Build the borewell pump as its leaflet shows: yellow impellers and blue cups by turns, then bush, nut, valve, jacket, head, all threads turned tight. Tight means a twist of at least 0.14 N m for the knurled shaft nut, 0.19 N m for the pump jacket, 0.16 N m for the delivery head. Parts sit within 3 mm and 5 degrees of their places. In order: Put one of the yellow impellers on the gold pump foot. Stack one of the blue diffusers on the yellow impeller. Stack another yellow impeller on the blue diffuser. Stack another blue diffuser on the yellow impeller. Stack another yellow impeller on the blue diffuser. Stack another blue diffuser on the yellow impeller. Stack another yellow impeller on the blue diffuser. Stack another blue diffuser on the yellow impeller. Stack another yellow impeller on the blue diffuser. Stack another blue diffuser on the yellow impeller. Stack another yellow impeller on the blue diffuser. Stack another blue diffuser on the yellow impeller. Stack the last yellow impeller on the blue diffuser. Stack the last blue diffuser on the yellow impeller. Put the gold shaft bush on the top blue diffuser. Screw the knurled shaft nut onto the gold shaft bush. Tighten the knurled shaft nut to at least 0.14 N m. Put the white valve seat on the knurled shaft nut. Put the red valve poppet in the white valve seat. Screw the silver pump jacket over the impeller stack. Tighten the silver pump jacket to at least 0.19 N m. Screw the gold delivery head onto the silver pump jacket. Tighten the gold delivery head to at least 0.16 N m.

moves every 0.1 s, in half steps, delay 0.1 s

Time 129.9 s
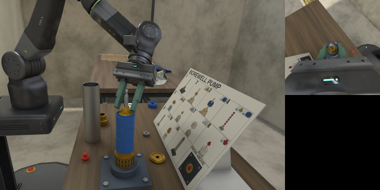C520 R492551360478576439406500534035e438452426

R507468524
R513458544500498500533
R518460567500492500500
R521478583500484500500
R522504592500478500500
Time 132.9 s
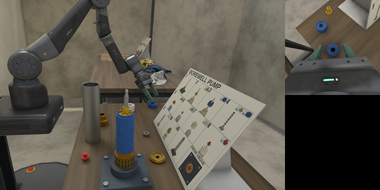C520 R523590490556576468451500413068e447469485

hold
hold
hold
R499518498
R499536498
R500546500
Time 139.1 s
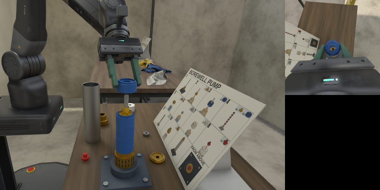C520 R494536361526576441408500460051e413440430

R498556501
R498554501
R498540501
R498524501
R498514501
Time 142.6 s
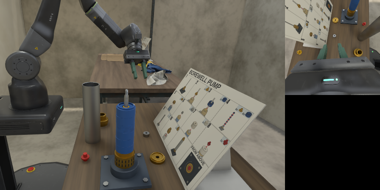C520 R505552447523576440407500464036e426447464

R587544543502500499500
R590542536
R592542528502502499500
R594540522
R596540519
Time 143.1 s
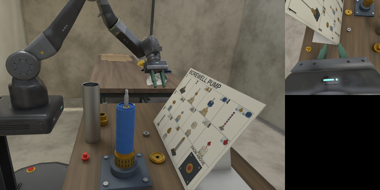C520 R529565458522577440406500466036e447463474

R597540516
R597540513499500498500
R597538513
R591540510
R581542506502500499500
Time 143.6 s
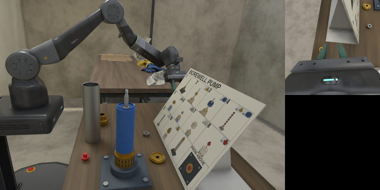C520 R555576463521576439406500466036e465487479

R560542506
R533544503
R513532502499500498500
R503514498
hold
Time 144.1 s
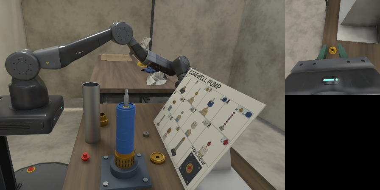C520 R569588464521577439406500467036e475507480

R497498499
hold
R500512500500498500500
R503534501500496500500
R503546501500496500500
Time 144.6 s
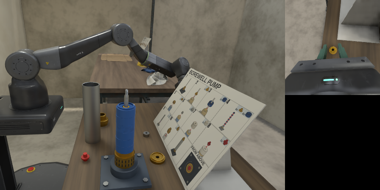C520 R569590464522576439406500466036e475508480

R500542500
R497528499
R497518499
R499508498
hold
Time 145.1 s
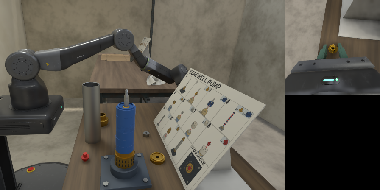C520 R570599465523576440406500465036e477513481

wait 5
R498498497
hold
hold
hold
R497498499500500500464
hold
hold
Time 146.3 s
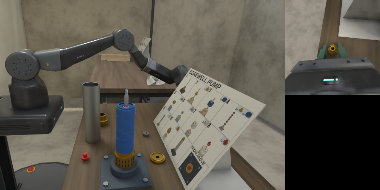C520 R570599464523576440406500465036e477514481

hold
hold
hold
R500484500
R500460500
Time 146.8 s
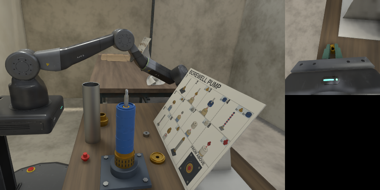C520 R570599464523576440406500465014e477514481

R497432499
R496410498
R499394498
R498390497
R497388495
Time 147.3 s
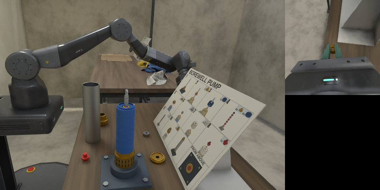C520 R570577464523577440406500465014e473503480

R496388493
R495390489
R495390484
R493392476
R490394469
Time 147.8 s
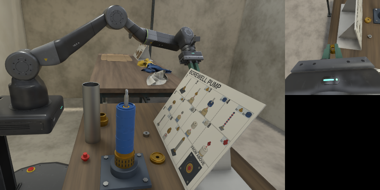C520 R569548462523577440406500465014e468490477

R485400457
R483406445500502500500
R478414434500506500500
R474422424500510500500
R470432417500514500500
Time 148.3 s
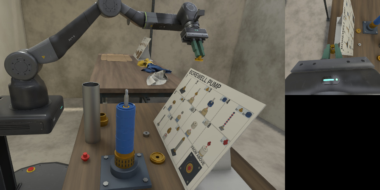C520 R565522448521577439405500467014e463478469

R466442410500516500500
R461450406500516500500
R456456405500516500500
R451464406500518500500
R449472405498518501500
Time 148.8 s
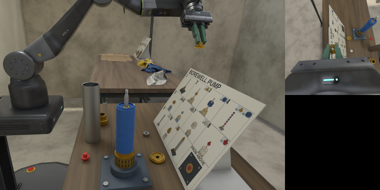C520 R555509423512577437402500481014e457468457

R444480405498518501500
R438486407500518500500
R431492411500520500500
R424500415500520500500
R422506419500520500500
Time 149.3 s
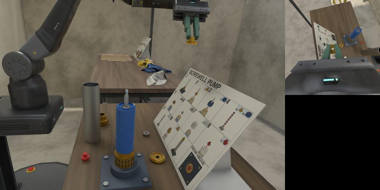C520 R539505397500577436400500499014e449459446

R420510423500518500500
R417516429498518501500
R414520433498518501500
R414524436500518500500
R412530437500518500500
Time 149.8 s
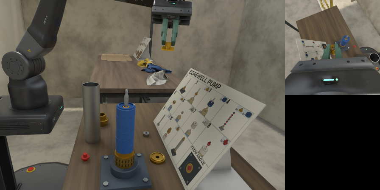C520 R517510377490577436401500516014e437450437

R412536441500518500500
R414540445500516500500
R426548452500514500500
R443558465500512500500
R464558480500508500500
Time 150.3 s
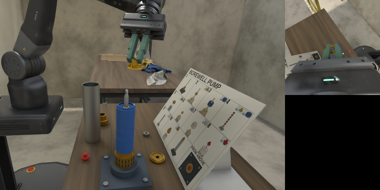C520 R495522362480577439405500531014e428446431

R481552493500506500500
R493536500
R498516501
hold
hold
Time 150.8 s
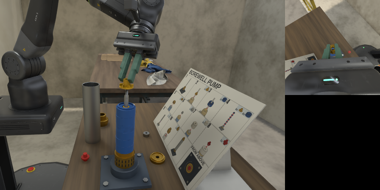C520 R492532360478577440406500534014e430447429

hold
hold
R498498504
hold
R498498504
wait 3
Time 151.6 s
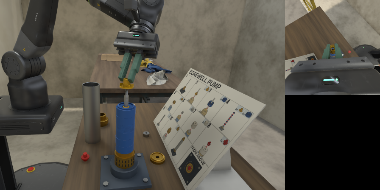C520 R492532360478577440406500534014e430447429

R498506501
R498514501
R496520500
R496520500
R498520501
R499522503
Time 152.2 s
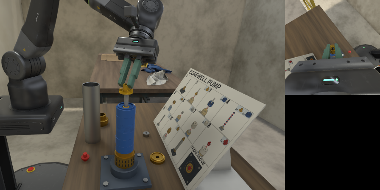C520 R492536360478577440406500534014e431448428

R498526501
R497530502
R497526502
R497518502
R497512502
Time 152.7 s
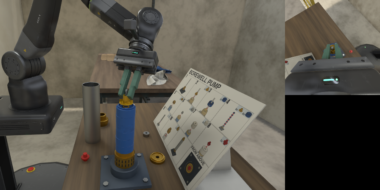C520 R492543360478577440406500534014e434450427

R497510502
hold
hold
R497502502500500500521
hold
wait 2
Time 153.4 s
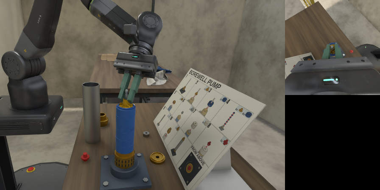C520 R492545360478577439406500534014e435451427

hold
R497498499
R499492503
R505478516
R509462534500500500533
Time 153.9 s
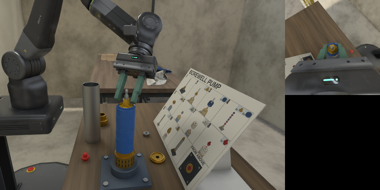C520 R492545360478577440406500534035e435451427

R513456555500496500500
R516462575500492500500
R515488589500486500500
R513516598500482500500
R512530600500480500500
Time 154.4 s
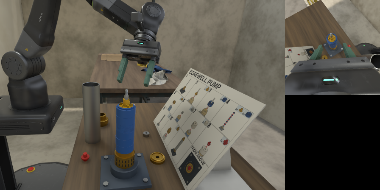C520 R496537376482577438404500528068e431447435

R514532599500478500500
R516532598500476500500
R519534596502474499500
R522536597502474499500
R524536596500474500500
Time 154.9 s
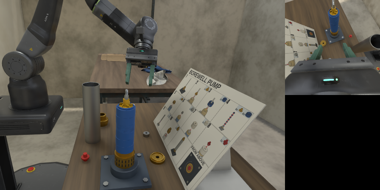C520 R501546403495576435400500507068e431447447

R528536595500474500500
R533536595502474499500
R538536592502472499500
R541536590502472499500
R547536588502472499500
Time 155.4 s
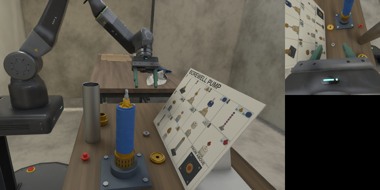C520 R510556429512576436402500482068e436451459

R551536586502472499500
R554536584500472500500
R557536582500472500500
R563536579502472499500
R563536576502474499500
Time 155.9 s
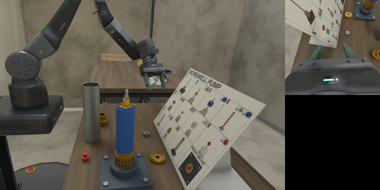C520 R524567453528576441410500457068e444460471

R565536575500476500500
R567536574500476500500
R568538573502476499500
R568538569502478499500
R561540561502480499500
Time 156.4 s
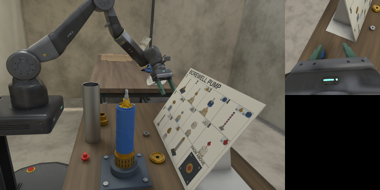C520 R542577474540576449422500438068e454473481

R550540551502484499500
R531542531502490499500
R515540512500494500500
R504524502
R500506500
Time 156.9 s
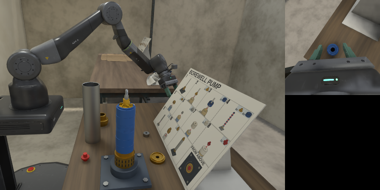C520 R554589485546577455430499429068e461486487

hold
hold
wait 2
R500498496
hold
hold
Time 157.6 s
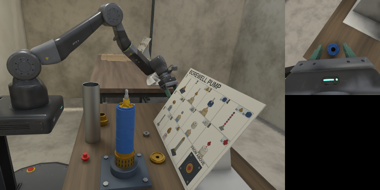C520 R554590485546577455430500428068e461487487

R498498497
hold
hold
R497520499
R497540499
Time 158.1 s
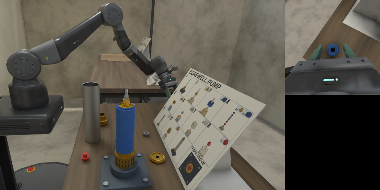C520 R554590485546577455430500428068e461487487

R498546501
R498540501
R497528499
R499514498
R499504498
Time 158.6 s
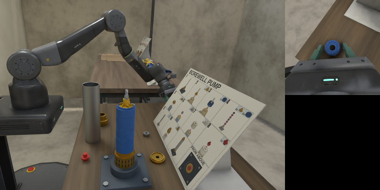C520 R554601485546577455430500428068e465493488

R499500498
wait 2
R499498498502500499460
R499498498502500499460
R499498498500500500460
hold
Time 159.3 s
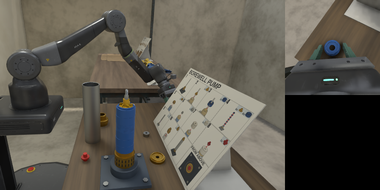C520 R554601485546577456430500428068e465493488

R497498499500500500460
R497498499500500500490
R496486498500500500490
R493464493500502500490
R480444479500508500500
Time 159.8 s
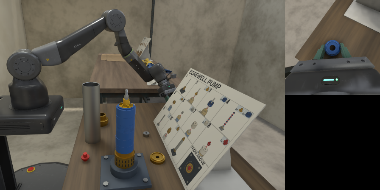C520 R554599485546577455430500428050e465493488

R463434459500514500500
R450432446500518500500
R443432439500522500500
R441432438500522500500
R442432437500524500500
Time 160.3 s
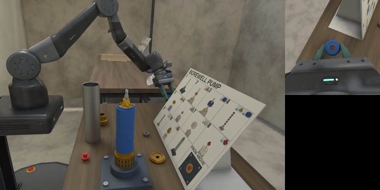C520 R542582473539577449420501440050e457477482

R441434435498526501500
R442436432498526501500
R441436431500526500500
R443436430500528500500
R444438429498528501500
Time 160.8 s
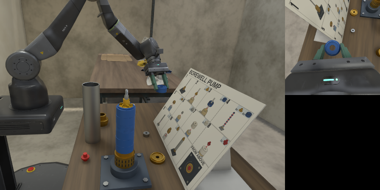C520 R527564455526577442408501460050e446462472

R445442426498528501500
R446442423500528500500
R447444422500528500500
R451446420498528501500
R453450416498528501500
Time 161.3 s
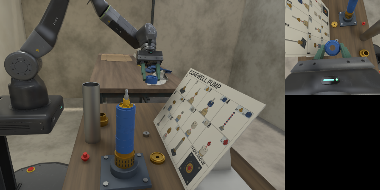C520 R513549434510577437401501485050e435451461

R458454413500528500500
R459458410500528500500
R462460408498528501500
R466464406498528501500
R470468406500526500500
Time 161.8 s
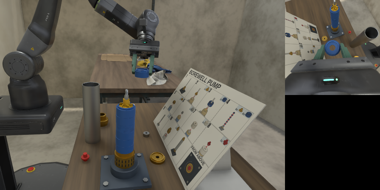C520 R502538410493577436401500511050e428446450

R471472403499526498500
R474472401497526499500
R477476401498524501500
R481480401500522500500
R483484400500522500500
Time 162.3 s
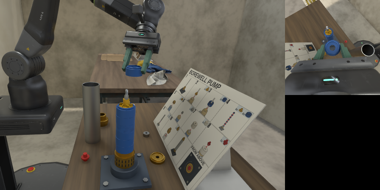C520 R495531383478577440406500534050e428445439

R482490406498520501500
R485496418497516499500
R490508438497510499500
R494522464500506500500
R496524486500504500500
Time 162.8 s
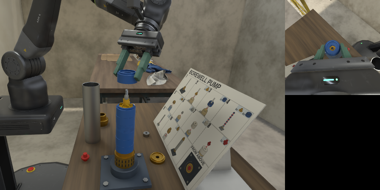C520 R492531361469577444412500548050e433449429

R496510498
hold
R497498502
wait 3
R498498504
hold
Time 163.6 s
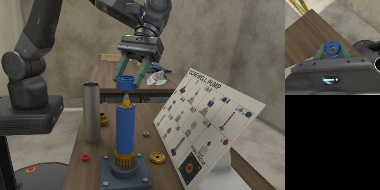C520 R492534360468577444413500549050e435450427

R498498504
hold
hold
R497512502
R496528500
R497544499
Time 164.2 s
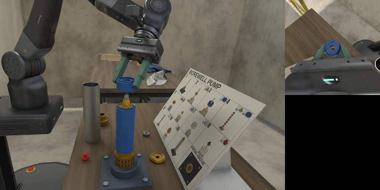C520 R492536361468577444413500549050e435450427

R498552501
R498542501
R497526502
R497514502
R497508502
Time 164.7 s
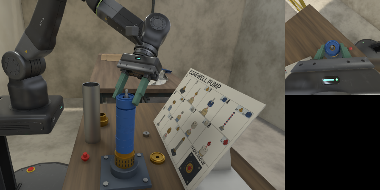C520 R492546360468577444413500549050e440453426

hold
R498500501
hold
hold
R498500501500500500515
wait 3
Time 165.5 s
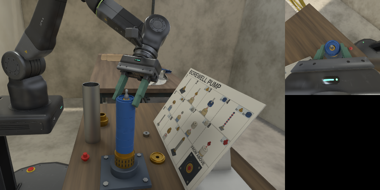C520 R492547361468577444413500549061e440454426

R502486511
R510468524
R519448538
R526434550
R533466550504502495500
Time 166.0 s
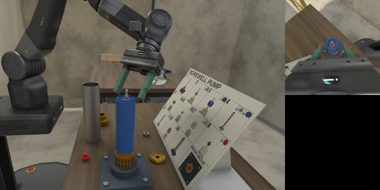C520 R495541365468577444413500549065e439453428

R541530536510508494500
R543580520515512491503
R543600516520514487500
R539600514521514485500
R538598512521516485500
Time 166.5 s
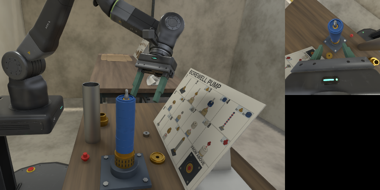C520 R506551374470584455417500555068e447459429

R536598513520516483500
R535600511520514483500
R534594510518512484500
R529586508515512486500
R520572506510508489500
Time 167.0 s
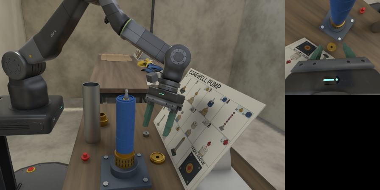C520 R516578376478594475425500566068e460471423

R508556505506504494500
R502536503
R499514503
hold
hold
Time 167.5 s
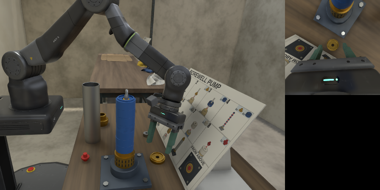C520 R519592377481596481428500570068e465478421

hold
R498522501
R498544501
R498548501
R498536501
R497522502
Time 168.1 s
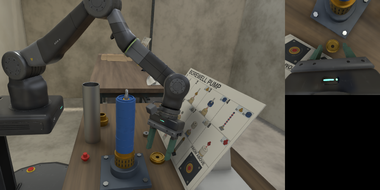C520 R519599377481596481428500570068e467482420

R497512502
R498504501
hold
R498498501
hold
R499498503501500497460
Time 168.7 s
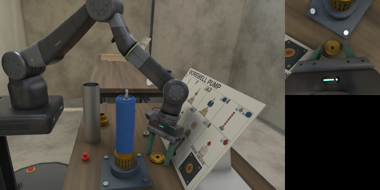C520 R519603377482596481428500569068e469485420

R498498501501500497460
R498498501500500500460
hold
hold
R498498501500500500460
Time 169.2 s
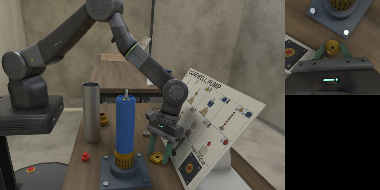C520 R519603378482597481428500569051e469484420

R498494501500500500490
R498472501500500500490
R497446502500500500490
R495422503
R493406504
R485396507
